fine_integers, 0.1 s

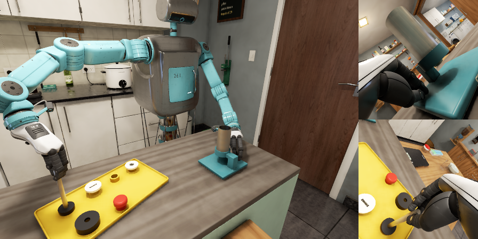R 369 -692 135, 0 0 -100, 96 30 0, 6, tips 15 35 125, 24 55 126, 7 57 126. L 570 -118 26, 44 -44 -78, -55 55 -62, 0, tips 13 -48 122, 22 -51 126, 4 -51 127. Base. Camera 868 -727 437, -67 64 -36, 69 73 1
36931,-69171,13535,-18640,-25277,13,609,1536,3505,12500,2400,5531,12592,673,5696,12553,57037,-11802,2609,-10505,25398,-8901,0,1307,-4798,12197,2187,-5063,12574,364,-5095,12654,0,0,0

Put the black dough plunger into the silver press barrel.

36998,-69183,13454,-18633,-25269,18,48,1534,4310,12301,2390,5485,12479,673,5287,12456,57070,-11633,1959,-10581,25461,-8763,0,1594,-4711,12263,2051,-4307,12290,421,-4632,12442,-6,-12,-3
